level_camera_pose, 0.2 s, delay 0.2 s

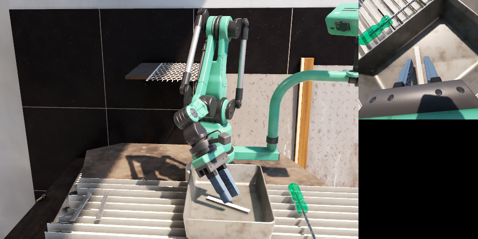R 100 375 687, 49 80 -35, -58 0 -82, 22. Camera 1378, 0 30 95, 100 1 0
R525594422549580465442500418022

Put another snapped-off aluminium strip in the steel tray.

R512581423544579458430500428031
